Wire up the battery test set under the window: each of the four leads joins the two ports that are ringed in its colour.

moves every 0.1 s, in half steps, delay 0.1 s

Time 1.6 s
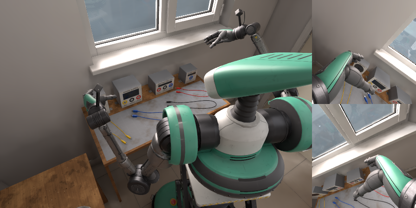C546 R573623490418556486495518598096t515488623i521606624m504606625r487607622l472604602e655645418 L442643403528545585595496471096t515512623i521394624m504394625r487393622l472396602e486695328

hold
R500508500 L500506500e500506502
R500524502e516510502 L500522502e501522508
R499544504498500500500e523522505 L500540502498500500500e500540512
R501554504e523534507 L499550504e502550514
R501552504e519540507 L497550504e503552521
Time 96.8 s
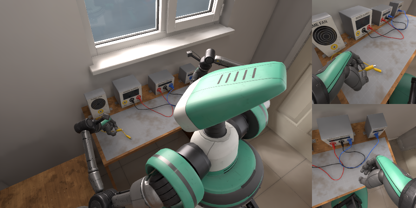C546 R553678458464583456520552583013t515533624i521561625m504561625r487561621l472563609e645644432 L450706395553584492511483402000t518464605i519447608m506455563r490459557l478459552e455692303

L489488509492464497500
L489488509490466497500
L488488510490466497500
L488490510491466495500
L488492510491466495500
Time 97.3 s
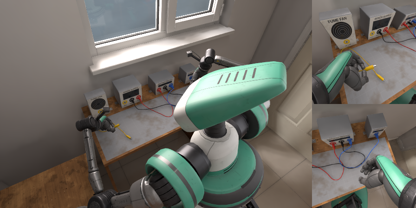C546 R553678458464583456520552583013t515533624i521561625m504561625r487561621l472563609e645644432 L446703399557582504544474414000t518464605i519447608m506455563r490459557l478459552e454691302

L488494510490466497500
L486494512492466497500
L486496512492464497500
L486498512490464497500
L486500512490466497500
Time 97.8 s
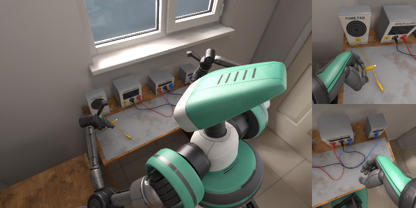C546 R553678458464583456520552583013t515533624i521561625m504561625r487561621l472563609e645644432 L443702402556581515566467433000t518464605i519447608m506455563r490459557l478459552e454690304

L488500512490466497500
L488500512490466497500
L488498512490466497500
L488500512491466495500
L488500512491466495500
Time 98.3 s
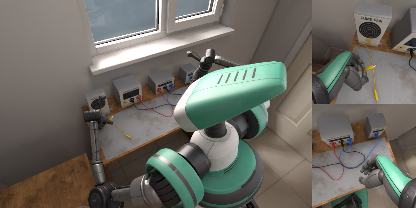C546 R553678458464583456520552583013t515533624i521561625m504561625r487561621l472563609e645644432 L439702406553581525582459460000t518464605i519447608m506455563r490459557l478459552e454690309

L488500512490466497500
L488498512490464497500
L488500512490464497500
L488502512490466497500
L488504512492466497500
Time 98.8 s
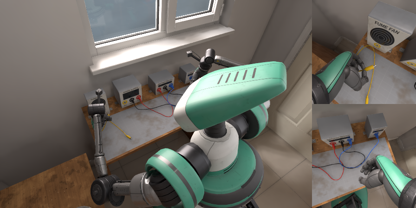C546 R553678458464583456520552583013t515533624i521561625m504561625r487561621l472563609e645644432 L435702410545582535589454496000t518464605i519447608m506455563r490459557l478459552e454689318

L490508511492466497500
L493512509490466497500
L495514509490466497500
L497516508490466497500
L499516506490468497500
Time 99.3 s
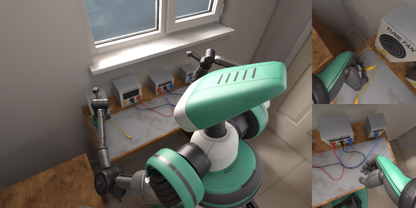C546 R553678458465583456520552583013t515533624i521561625m504561625r487561621l472563609e645644432 L433705413536584541584452525000t518464605i519447608m506455563r490459557l478459552e455689324

L499514504492474497500
L498512502494478497500
L497516504496486497500
L497518504498494500500e500500500
L500514502
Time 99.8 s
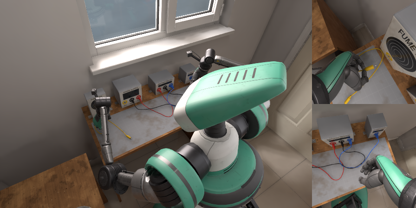C546 R553678458464583456520552583013t515533624i521561625m504561625r487561621l472563609e645644432 L432709414529585543576452544000t518464605i519447608m506455563r490459557l478459552e458689329

hold
hold
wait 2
L493502509500496500500
L485506520500492500500
R500500500 L482508528500490500500
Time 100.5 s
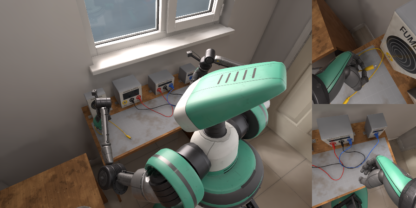C546 R553678458464583456520552583013t515533624i521561625m504561625r487561621l472563609e645644432 L431711415528586543576452545000t518464605i519447608m506455563r490459557l478459552e458689330

L481510532498490500500
L482504530498492500500
L486502524500496500500t501496499r500499500
L489500519
L492498513
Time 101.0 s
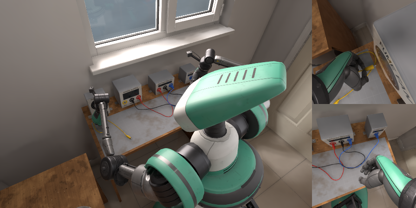C546 R553678458464583456520552583013t515533624i521561625m504561625r487561621l472563609e645644432 L427713423526586544572452551000t518464605i519447608m506455563r490458557l478459552e459685338

L495498509
L495500509
L495498507
L495498505
L497498506
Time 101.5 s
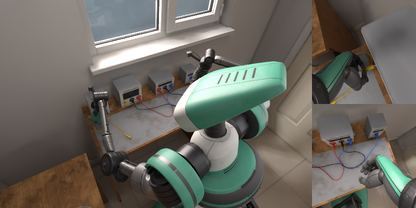C546 R553678458464583456520552583013t515533624i521561625m504561625r487561621l472563609e645644432 L425713426526586544572452551000t517463606i519447608m506455563r490458557l478459552e459683341

L497500506t501495498i501505497
L497500506t501494498i501506497r500499499
Lt501493497i501507496
Lt502492496i501508495
Lt502492496i502509495m500500499
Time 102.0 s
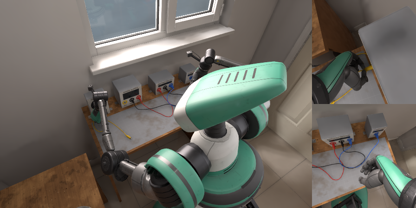C546 R553678458464583456520552583013t515533624i521561625m504561625r487561621l472563609e645644432 L424713427526586544572452551000t516463606i519447608m506455563r490457556l478459551e459682341

Lt503489494i503512493
L499496506t504481488i504519486m500500501r500500501
L497492510498500500500t504476483i504524480m500500501
L496492512t505476483r499500500
L496494514m500500499r500500499
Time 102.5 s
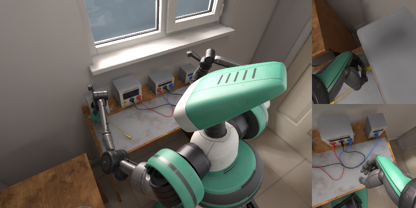C546 R553678458464583456520552583013t515533624i521561625m504561625r487561621l472563609e645644432 L424712427526586544572453551000t516461605i519447608m506455564r490457557l478459551e459681342

L496494514500502498500t505476483i506524480
L496494514
L496492516
L496492518502500502500
Lt506476482i506525478
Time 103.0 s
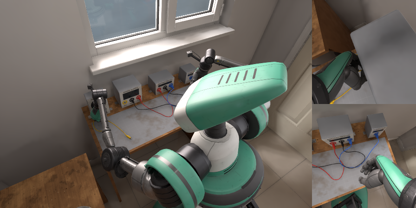C546 R553678458464583457520552583013t515533624i521561625m504561625r487561621l472563609e645644432 L424712428527586543571452552000t515460606i519446609m506455563r490457556l478459551e460679345

hold
hold
L499496506t507479484i506524480m500500501
L500498498t505489493i503513490m500501505r500500503l501501502
L502498498t503502499i500499497m500501506r500501504l501502506
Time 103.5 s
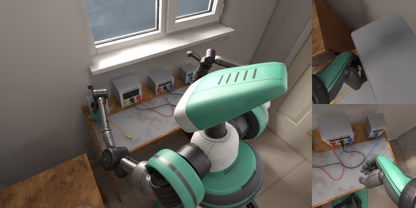C546 R553678458464583457520552583013t515533624i521561625m504561625r487561621l472563609e645644432 L424712428526586543571453552000t515460606i519446609m506456563r490457556l478459551e460680344

L502498500t502507501i499493499m500501506r500502508l501502507
Lt502507501i499493499l500501505
Lt502506502i499494500m500500502r500501504l500500503
Lt501502500i500498500m500500502
Lt499500500i500501500m500500502r500500501
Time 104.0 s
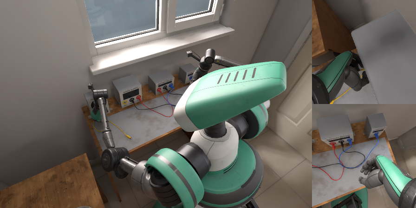C546 R553678458464583456520552583013t515533624i521561625m504561625r487561621l472563609e645644432 L424712428526586543572453551005t518468607i518438607m506457570r490460565l479461559e459680344

Lt499499500m500500502
L498498498m500500502
hold
L500500498m500499502
hold
hold
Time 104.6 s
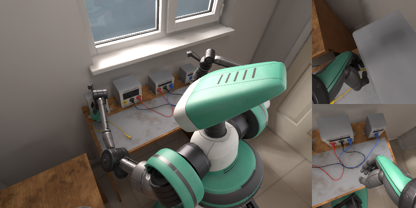C546 R553678458464583456520552583013t515533624i521561625m504561625r487561621l472563609e645644432 L424712428526586543572453551004t517467607i518439607m507457574r490459566l479461560e459681343

L498478488t500502500i500499500
L495460475500502500500
L497460475504514501500t500501500
L500472484508528503500
L502478488510536503500e483502465
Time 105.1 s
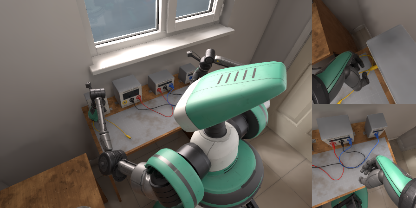C546 R553678458464583456520552583013t515533624i521561625m504561625r487561621l472563609e645644432 L423705424529586543575452545006t517468607i518438607m507456574r490459566l479461560e457681340

L504478488510536503500
L506478489510536503500
L508480487510534503500
L512484488510534503500
L514488486510536503500
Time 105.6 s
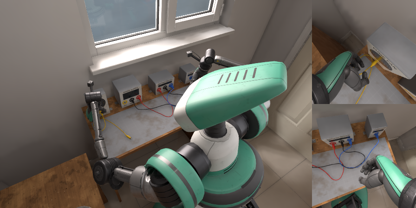C546 R553678458464583456520552583013t515533624i521561625m504561625r487561621l472563609e645644432 L425700420540583539587452514006t517468607i518438607m507456574r490459566l479461560e454682332

L518492486510536503500
L518494486509534505500
L518498486509534505500
L518498486510534503500
L520500487510536503500
